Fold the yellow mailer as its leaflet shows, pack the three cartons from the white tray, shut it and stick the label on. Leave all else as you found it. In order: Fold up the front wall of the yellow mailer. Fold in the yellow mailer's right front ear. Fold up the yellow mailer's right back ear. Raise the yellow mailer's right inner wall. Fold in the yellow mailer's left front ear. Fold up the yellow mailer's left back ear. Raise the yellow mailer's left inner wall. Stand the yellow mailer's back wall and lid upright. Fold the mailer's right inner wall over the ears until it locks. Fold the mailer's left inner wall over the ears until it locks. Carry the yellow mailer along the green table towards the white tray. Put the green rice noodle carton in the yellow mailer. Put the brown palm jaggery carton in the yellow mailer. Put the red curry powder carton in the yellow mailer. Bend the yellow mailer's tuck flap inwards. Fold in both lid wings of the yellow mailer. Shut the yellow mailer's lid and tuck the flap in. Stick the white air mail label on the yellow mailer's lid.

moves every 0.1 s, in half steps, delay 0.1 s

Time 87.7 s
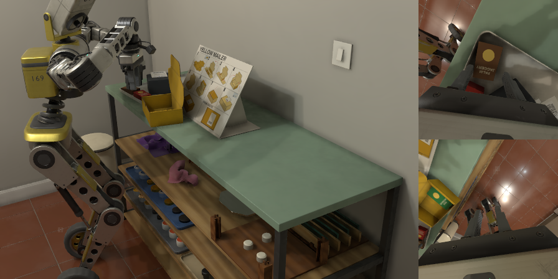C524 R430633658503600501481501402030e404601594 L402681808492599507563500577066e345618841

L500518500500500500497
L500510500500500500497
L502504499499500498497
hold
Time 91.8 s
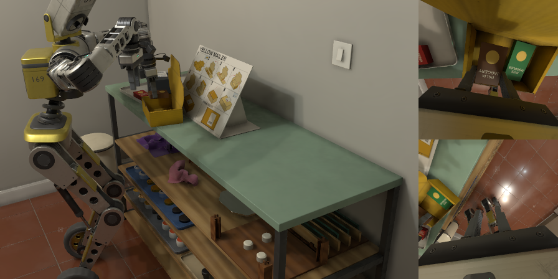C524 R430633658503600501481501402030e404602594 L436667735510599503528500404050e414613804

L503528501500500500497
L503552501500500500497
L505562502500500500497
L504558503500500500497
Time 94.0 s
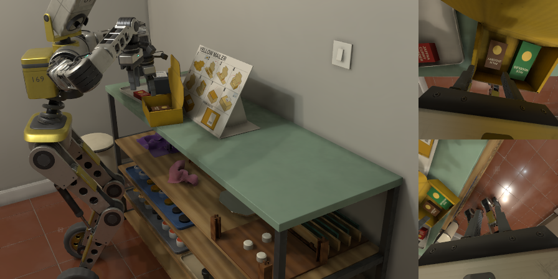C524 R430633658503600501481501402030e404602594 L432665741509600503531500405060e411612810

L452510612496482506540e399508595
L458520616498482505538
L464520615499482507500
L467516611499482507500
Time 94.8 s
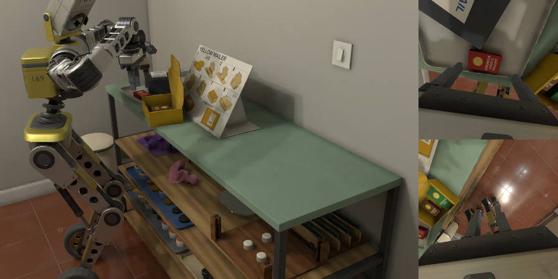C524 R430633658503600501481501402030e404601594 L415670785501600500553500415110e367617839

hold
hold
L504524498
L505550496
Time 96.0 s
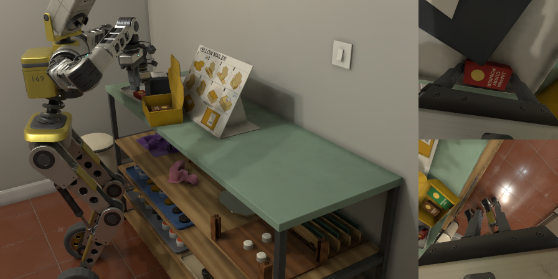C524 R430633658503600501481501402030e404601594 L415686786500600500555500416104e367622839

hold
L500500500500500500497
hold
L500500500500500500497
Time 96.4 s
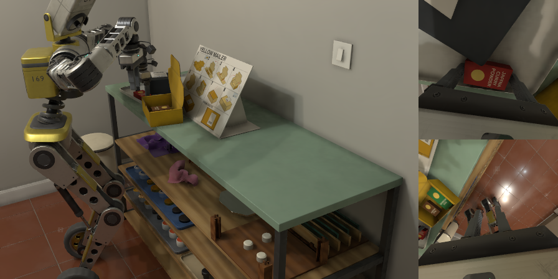C524 R430633658503600501481501402030e404601594 L415686786500600500554500416098e367622839

hold
L500500500500500500497
hold
L500500500500500500497
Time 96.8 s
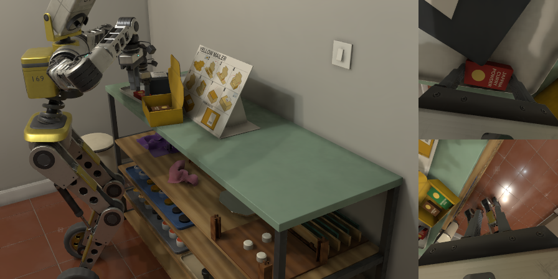C524 R430633658503600501481501402030e404601594 L415686786500600501554500416092e367622839

hold
L500500500500500500497
hold
L500500500498500501497
L500500500498500501497
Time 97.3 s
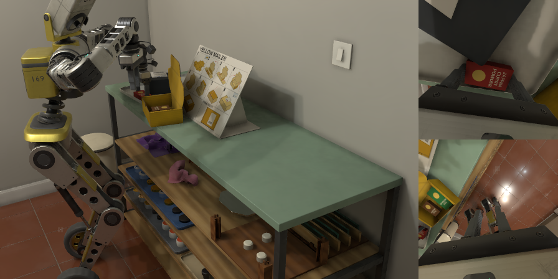C524 R430633658503600501481501402030e404601594 L415686786500600500554500416089e367622839

L500500500500500500497
L500500500500500500497e502494499
L500498500500500500497e502494499
L500492500500500500497e500496500
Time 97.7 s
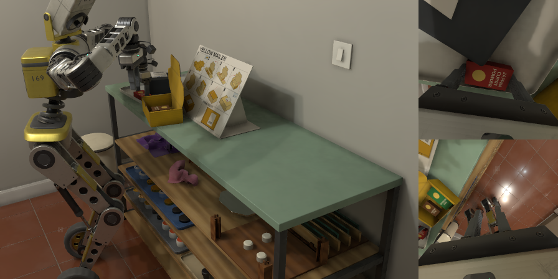C524 R430633658503600501481501402030e404601594 L415686786500600500554500416089e367621839

L498484501500500500497e496494502
L492468502499500498497
L487454500500500500497
L497440484500502500497
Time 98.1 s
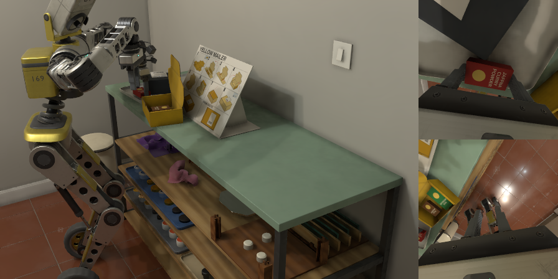C524 R430633658503600501481501402030e404601594 L414681786500600500554500416089e366620839

L515436462500504500497
L536442432500510500497
L552454409501516502497
L559468396501518502497e627476437
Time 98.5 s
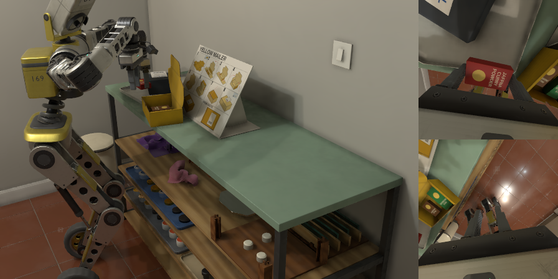C524 R430633658503600500481501402030e404601594 L419668775500600500549500413089e375616837

L561480391500518500497
L559488387499518498497
L556496385499518498497
L554500386500516500497
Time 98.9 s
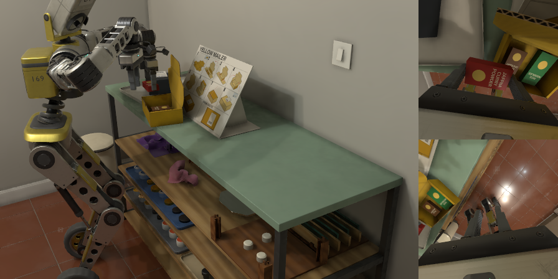C524 R430633658503600500481501402030e404601594 L432664751500600501537501407089e402613820

L550506392498514501497
L543518409497510499497
L535526430499504498497
L520518464
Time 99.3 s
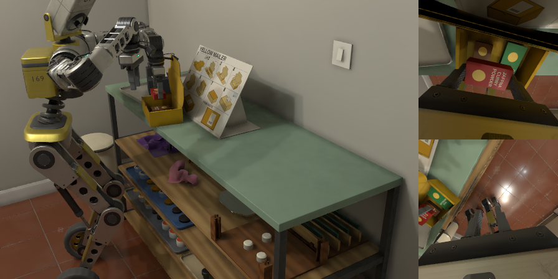C524 R430633658503600500481501402030e404601594 L442666729499600501528501404089e417613799

L508508489
hold
hold
hold
hold
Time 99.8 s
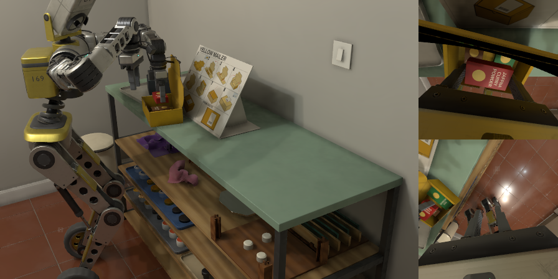C524 R430633658503600501481501402030e404601594 L444668726500600500528500404089e419615794

L499500503
hold
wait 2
L501500502
R504500500 L504500500 B498500500
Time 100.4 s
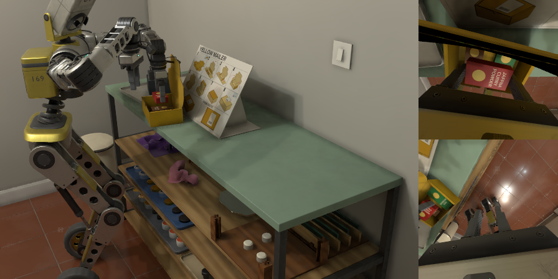C524 R430633658503600501481501402030e404601594 L444668727500600500528500404089e419615794

R507500501 L509500500 B496500501
R510500502 L509500500 B495500502
R514500502 L512500503 B493500502
R516500501500502500500 L519500502 B491500502
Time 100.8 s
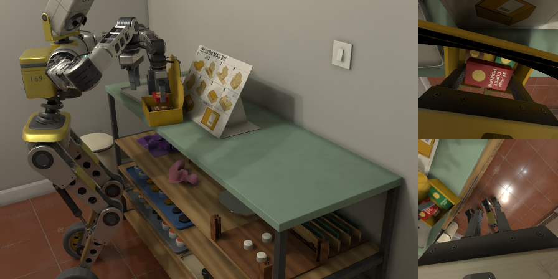C524 R430633658503600501481501402030e403601594 L444668727500600500529500404089e418615794

R518500500 L521498499500502500500 B490500503
R521500501 L524498500 B489500504
R525500501 L527500500 B487500504
R525500501 L527500500499500498497 B486500504
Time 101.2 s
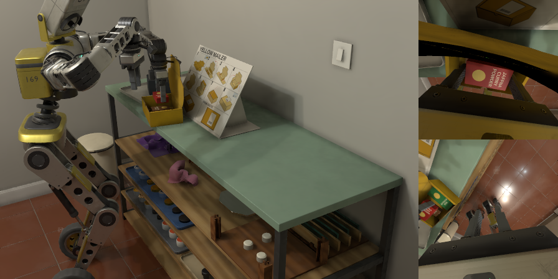C524 R431633658503600501481501402030e402601595 L444668727500600500529500404089e413615792

R526500499500502500500 L529498500499502498500 B485500504
R529500500 L533500500 B485500504
R529500500500502500500 L533500500500502500497 B484500504
R529500501 L533500500500502500497 B484500505
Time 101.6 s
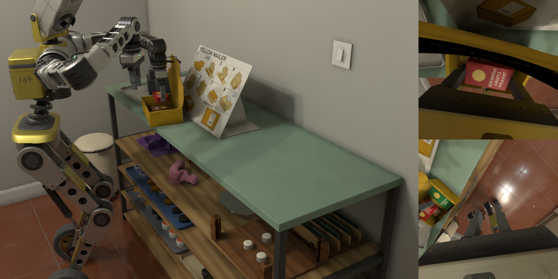C524 R431633658502600501481501402030e399601596 L444668728500600500529500404089e407615790

R528500502500502500500 L533498500500502500497 B484500505
R529500500 L533500500500502500497 B484500504
R528500498500502500500 L530500499500502500497 B485500504
R526500499e506490508 L530500497499500498497 B485500504
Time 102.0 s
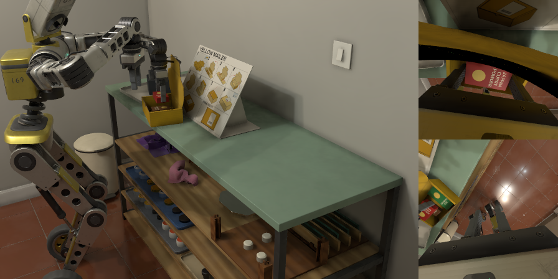C524 R431633659502600501481501402030e397600598 L444668728499600500529500404089e400615785

R525500501500502500500 L530500499499500498500 B486500504
R522498500 L526498499502502499500 B487500504
R521500499 L524498500 B488500504
R519500498499502498500 L521500499500502500497 B490500503
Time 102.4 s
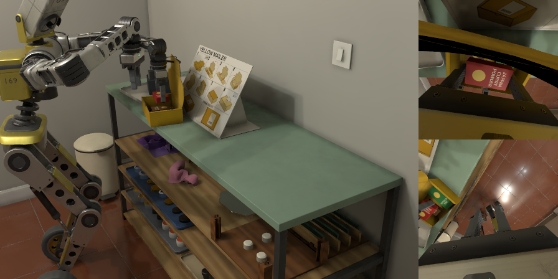C524 R431633659502600501481501402030e393599600 L444668728500600500529500404089e395615780

R515500499 L519500498 B491500502
R513500498500502500500 L516500497 B493500502
R508500498 L512500497 B494500502
R506500499 L508500498 B496500501
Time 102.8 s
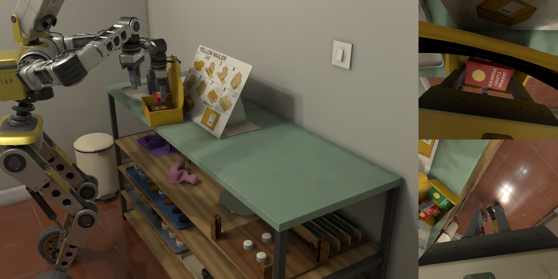C524 R430633658502600500481501402030e391599600 L444668727500600500529500404089e391615776

R504500498 L504500500500502500500
L502500499
R499502498 L501500497500500500497
hold
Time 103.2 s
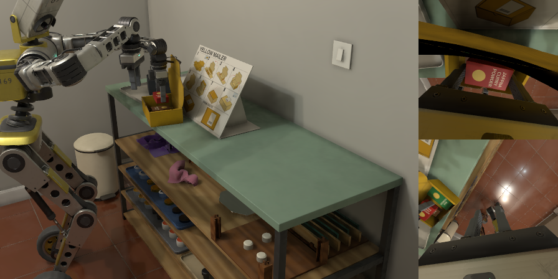C524 R431633658502600500481501402030e391599601 L444668727500600500528500404089e390615775

hold
hold
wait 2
L504528498
L507554497
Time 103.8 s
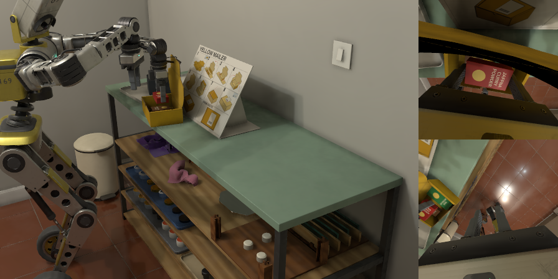C524 R430633658502600500481501402030e391599600 L444668727500600500529500404089e390615775

L505554497
L503536501
L503522501
L503516501500500500512
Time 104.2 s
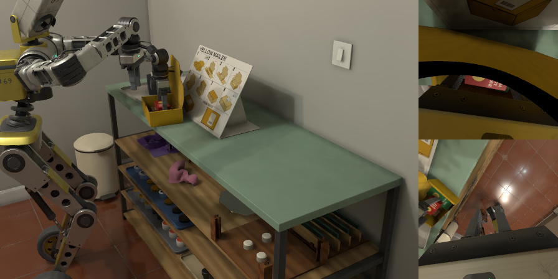C524 R430633658502600500481501402030e391599600 L445679727500600500529500404089e390620773

L500508500
hold
L500500500
R505500506500504500514
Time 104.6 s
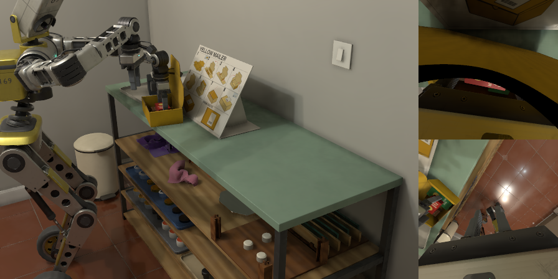C524 R430633658502600500481501402030e391599600 L445680727500600500529500404101e390621773

R531502536500528500500
R559502567501554502500 L500498500
R571504584501566502500 L501480502
R572502585500568500500 L500458500
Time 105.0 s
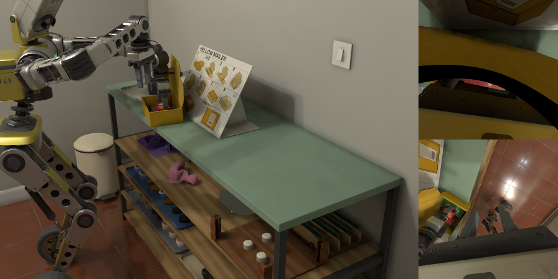C524 R439633668501600500455500411044e397597608 L445679727500600500529500404101e390621773

R572502585500568500500 L495448498
R574502584502568499500 L486450502500498500497
R574504584502568499500 L471444523496484502500
R571502584502564499500 L459438544493468503497
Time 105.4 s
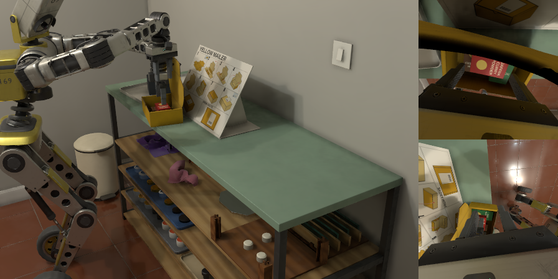C524 R455634686500600500417500445044e408594630 L443668727500600500531500405098e390616775

R559498581500544500500 L460440555492452506497
R544498574500522500500 L465446552490440507497
R527498576501510497500 L472446553486430509497
R499498591 L478442566485418510497
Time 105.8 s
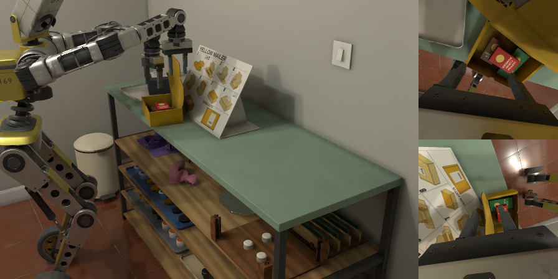C524 R466634703499600500404499470044e411594657 L435656738498600492565495424092e385611790

R481498586500500500460 L487440575485412510497
R486498549500500500460 L501444577482410509497
R499500512501500497464 L527452569482408509497
R503504496503500492500 L560468556483408510497
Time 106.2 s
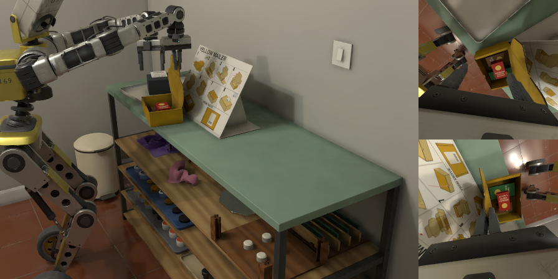C524 R464634717500600500404500471002e408596675 L434643755502598478598494481086e376608805

R500506496506500484500 L574488540486422509497
R498508496508500474500e512480410 L560512523494456505497
R496510495509500469500 L542528509498484501497
R493512495510498466500 L532534502500496500497
